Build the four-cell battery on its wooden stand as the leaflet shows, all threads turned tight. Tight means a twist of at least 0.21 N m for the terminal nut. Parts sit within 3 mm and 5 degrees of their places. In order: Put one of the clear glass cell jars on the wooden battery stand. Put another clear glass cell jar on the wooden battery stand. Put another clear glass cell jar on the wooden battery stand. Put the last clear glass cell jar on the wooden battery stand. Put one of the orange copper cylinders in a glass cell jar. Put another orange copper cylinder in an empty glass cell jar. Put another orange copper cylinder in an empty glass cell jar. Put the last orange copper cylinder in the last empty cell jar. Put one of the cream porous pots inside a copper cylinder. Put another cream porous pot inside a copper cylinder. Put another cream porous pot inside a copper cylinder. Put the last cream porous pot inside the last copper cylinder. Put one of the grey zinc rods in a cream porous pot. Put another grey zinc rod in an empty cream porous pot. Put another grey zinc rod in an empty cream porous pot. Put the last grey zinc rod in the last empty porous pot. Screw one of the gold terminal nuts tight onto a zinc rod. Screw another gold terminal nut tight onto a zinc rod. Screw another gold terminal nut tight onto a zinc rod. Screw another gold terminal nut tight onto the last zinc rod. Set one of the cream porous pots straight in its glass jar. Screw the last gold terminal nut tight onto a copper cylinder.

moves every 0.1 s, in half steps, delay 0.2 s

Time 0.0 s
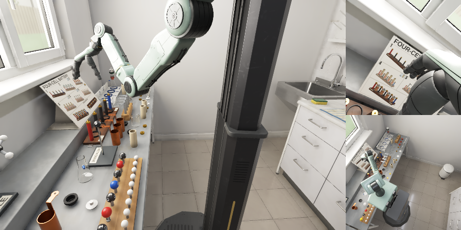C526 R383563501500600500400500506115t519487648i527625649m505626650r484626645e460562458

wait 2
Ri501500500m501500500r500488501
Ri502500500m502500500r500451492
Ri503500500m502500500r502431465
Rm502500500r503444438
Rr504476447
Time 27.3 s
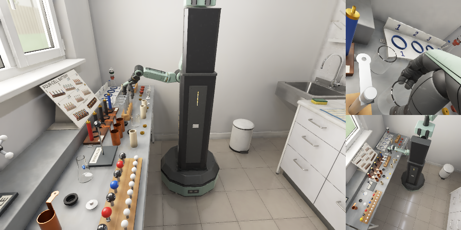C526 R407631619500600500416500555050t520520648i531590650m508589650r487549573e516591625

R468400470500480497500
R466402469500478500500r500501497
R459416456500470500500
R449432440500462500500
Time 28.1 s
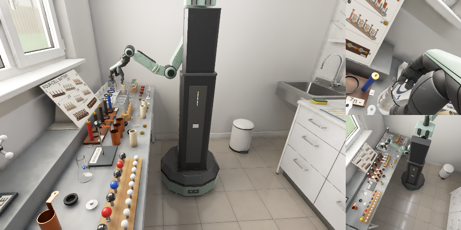C526 R389596599501600502401501513050t520520649i531589650m508589650r487551568e491578617

R464494398499446501500
R472500395499446501500
R480502392496446501500
R489502392496448501500
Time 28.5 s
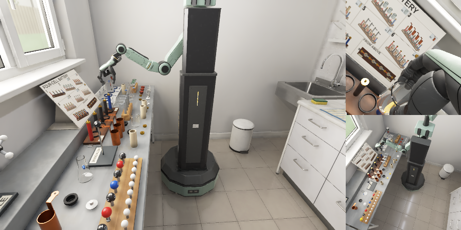C526 R380593578501600502404502472050t520520649i531589650m508589650r487552567e481570612

R497502404499454501500
R504502417499462501500
R506502441497474500500
R504504465497484500500
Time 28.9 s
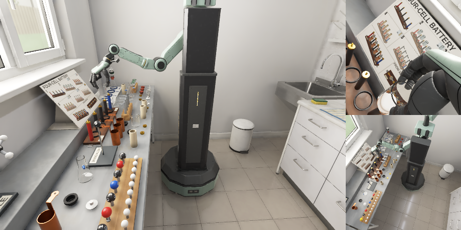C526 R377594556500600502421502439050t520520649i531589650m508589650r487552567e474562605

R501502484
hold
R501500501499500501500
hold
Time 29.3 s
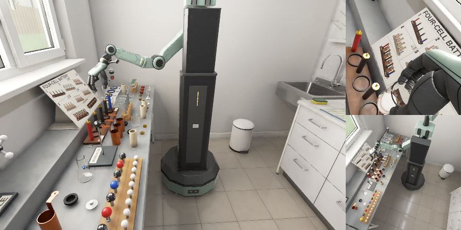C526 R378594548500600501428501431050t520520649i531589650m508589650r487552567e473560603

hold
R500508500
R500518500
R500532500
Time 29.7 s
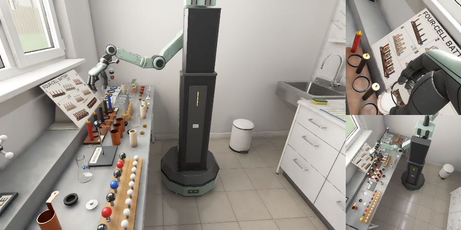C526 R378594549500600501428500431050t520520649i531589650m508589650r487552567e474561603

R500546500
R500564500
R500576500
R500580500500500503500
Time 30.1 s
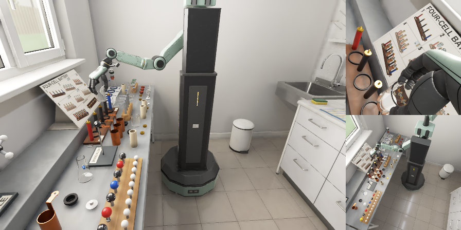C526 R378603548500600501428500431050t520520649i531589650m508589650r487552567e475562604

R501582501
R503578500
R501570499
R500556500
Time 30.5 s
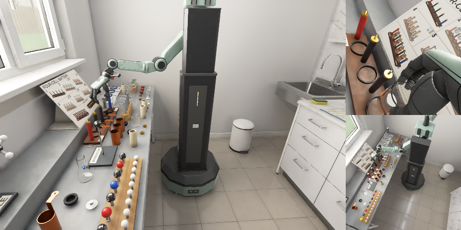C526 R378621549499600501428500431050t520520649i531589650m508589650r487552567e477564604

R500542500
R500526500
R501516501
hold
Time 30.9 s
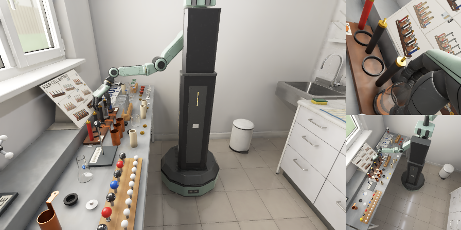C526 R378633548499600501428500431050t520520649i531589650m508589650r487552567e476563604

hold
R500502500
hold
hold
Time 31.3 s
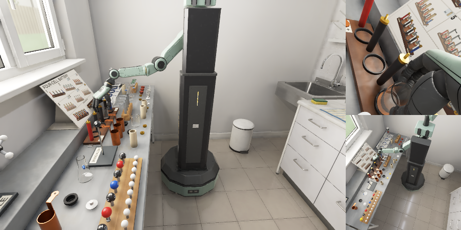C526 R378634549499600501428500431050t520520649i531589650m508588650r487552567e476563604

Rt500519497i499491498m500491497
Rt500506499i500497499m500497499
Rt500499500i500501500m500501500
R501502499500502500500
Ri500501500
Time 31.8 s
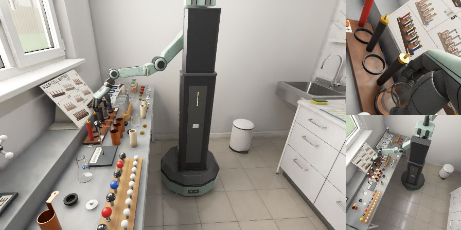C526 R378634549499600501428500431052t520518649i531590650m508590650r487552567e476563604

R501502501t501500500i500501500m500501500
Rt501498500i500503500m500503500
Rt500495500i500506500m500507500r500499503
R500498500t500497500i500505500r500499506
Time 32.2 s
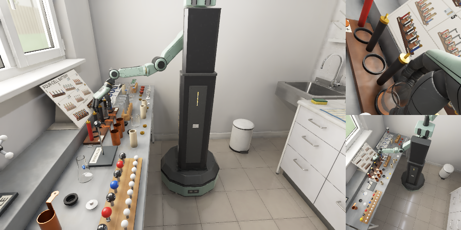C526 R378635549499600501427500431056t520517649i531592650m508592650r487552567e476563604

R500488500t499500500i500502500m500503500r500499506
R501472501t500502500r500499507
R501452507m500499500r500499506
R501438521t500499500i500502500m500502500r500499505
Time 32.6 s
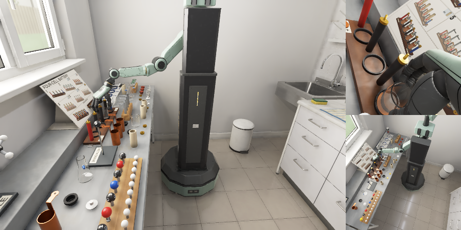C526 R378632549499600501427500431062t519515649i531596650m508597650r487550575e477564604

R501436547t500494500i500506500m500505500
R501440572t500493500i500507500m500507500r500499501
R501446586
R503456593m500502500
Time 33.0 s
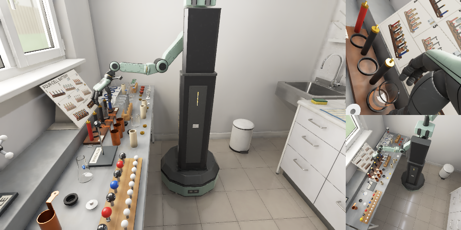C526 R378618558498600501427499431072t519511649i531602650m508602650r487549580e479568610

R504466598500498497500
R504476600
R501482603500500497500
R503490605
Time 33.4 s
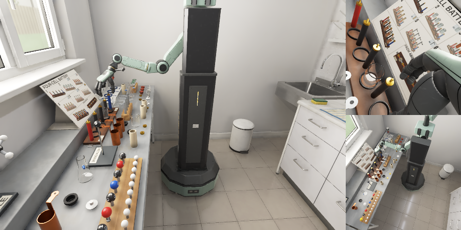C526 R379610579498600500428499431076t520509649i531603650m508604650r487548580e481572619

R503498602
R503510596
R501536586
R501560572
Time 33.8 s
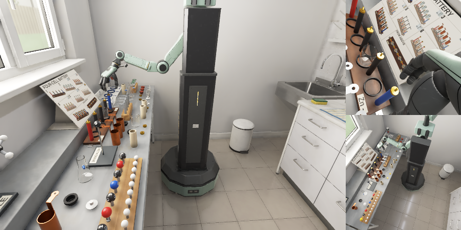C526 R379610602499600500428499431076t520509649i531603650m508604650r487548580e482573629

R503568557
R503560542
R501540527500500500500
R501522516
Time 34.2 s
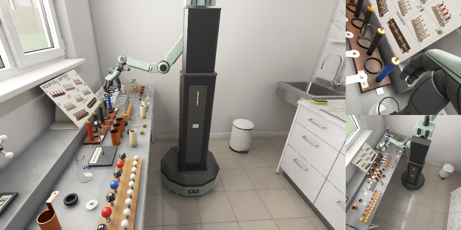C526 R380623615500600500428500431076t520509649i531603650m508604650r487548580e484575635

R501510507
hold
hold
hold
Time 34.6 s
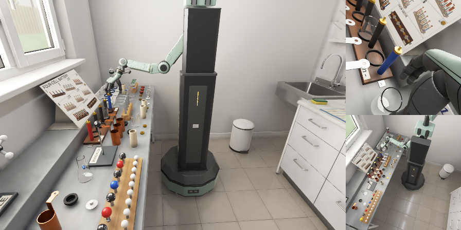C526 R380627617500600500428500431076t520509649i531603650m508604650r487548580e484575636

R500506500
R500514500
R501524499
R501534496501500499500
R503538497
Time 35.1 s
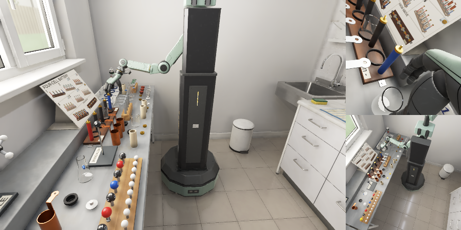C526 R380629617500600500428500431076t520509649i531603650m508604650r487548580e484575636

R501534499t500502500i500499500m500498500
R500526500t500505500i500496500m500495500
R500516500t500505500m500495500
Rt500505500i500495500m500495500
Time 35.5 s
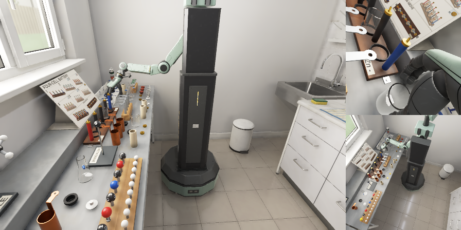C526 R380637616501600500428501431074t520510649i531603650m508602650r487548580e484575635

R500502500t500504500i500495500m500495500
Rt500504500i500495500m500495500
Rt500504500i500495500m500495500
Rt500504500i500495500m500495500
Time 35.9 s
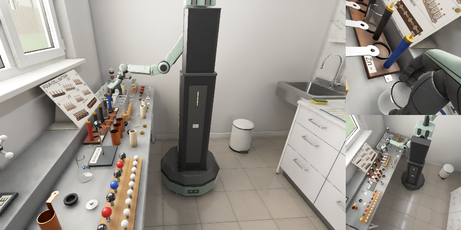C526 R380638616501600501428501431061t520516649i531596650m508596650r487548580e484575635

Rt500504500i500494500m500495500
Rt500499500i500494500m500499500
Rt500501500i500499500m500499500
R501500501t500510499i499497499m500496499r500500498
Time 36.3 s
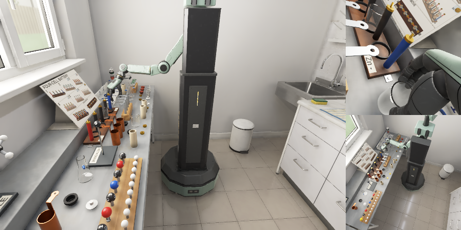C526 R380638616501600501428501431053t520518649i531590650m508591650r487548580e484575635

Rt501520497i499493498m500491497r500500496
R500498500t502524496i499489498m500489497
R499488496m500489497r500500496
R497474492t502524496i499488498m500487497r500500497
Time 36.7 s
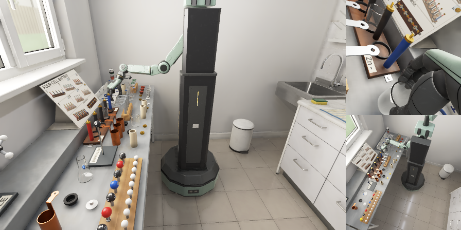C526 R380638617501600501428501431051t520520649i531589650m508590650r487548577e484575635

R499456487r500500497
R499436482r500501497
R497418475
R497406469r500501497
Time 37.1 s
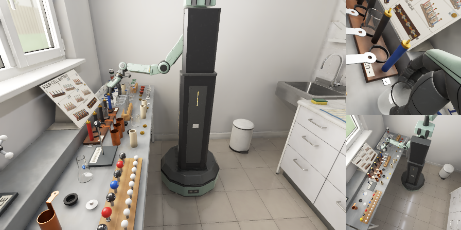C526 R380631615500600501428501431050t520520649i531589650m509589650r487548573e484575634

R497402469
R497402469t502524495r500501497
R497406463
R496412456
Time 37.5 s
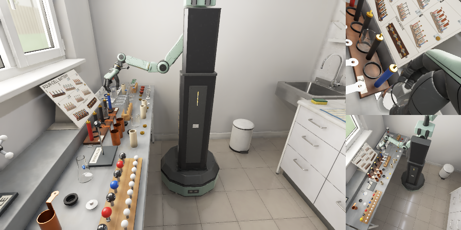C526 R379610608500600501428500431050t520520649i531589650m509589650r487550569e481573631

R493434439r500502499
R490458422
R492490415
R493516419
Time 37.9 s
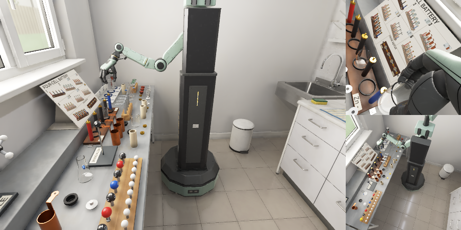C526 R378594596500600501428501431050t520520649i531589650m509590650r487552567e475568625

R496548439
R497572460
R499592476
R500598486
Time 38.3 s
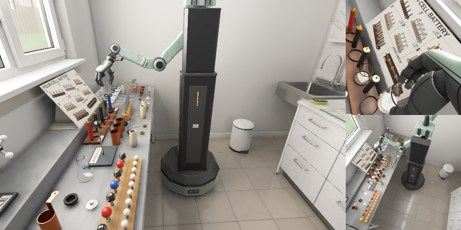C526 R377600581501600501428501431050t520520649i531589650m509590650r487552567e476567619

R500590492
R500574494
R501552499
R501532501
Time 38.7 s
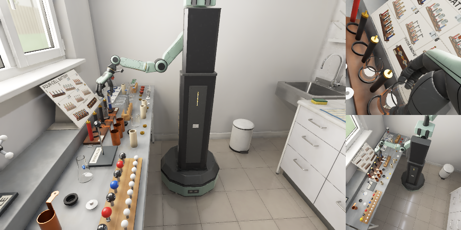C526 R376620577501600501428501431050t520520649i531589650m509590650r487552567e478569618

R501514501
hold
R500498500
hold
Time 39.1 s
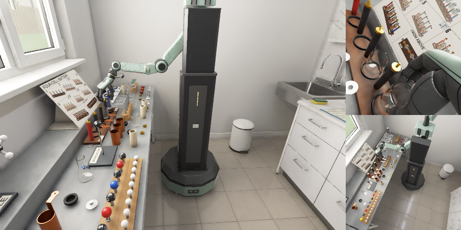C526 R376626577501600501428501431050t520520649i531589650m509590650r487552567e479570618

hold
hold
R500506500
R500516500500500503500
R501526501
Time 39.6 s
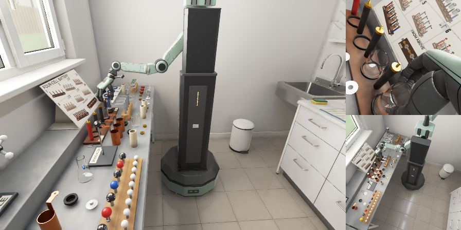C526 R376627577501600501428501431050t520520649i531589650m509590650r487552567e479570618

R501532501
R500526500
R500516500
R500508500
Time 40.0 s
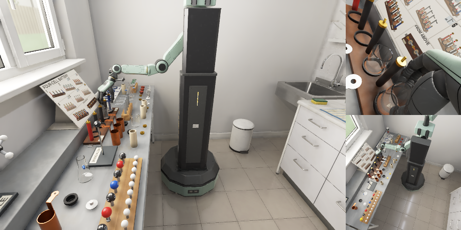C526 R376633577500600501428500431050t520520649i531589650m509590650r487552567e479570618

hold
hold
Rt502518497i499492499m499491498
Rt501506499i500497499m500497499
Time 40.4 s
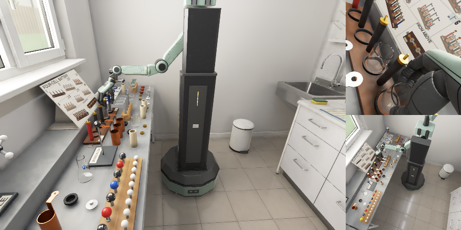C526 R376634577499600501428500431050t520520649i531589650m509590650r487552567e479570618

R503502500500502500500t500499500i500501500m501500500
Rm500501500
hold
R500500500t500499500i500501500m500501500
Rt500497500i500503500m500503500
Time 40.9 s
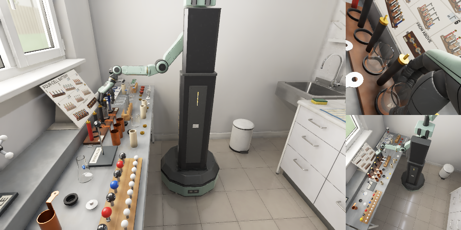C526 R376634577499600501427500431054t520518649i532591650m508591650r487552567e479570618

Rt500495500i500506500m500506500r500498504
Rt500498500i499505500m500504500r500498506
R500494500r500499506
R501484501t500501500r500499507
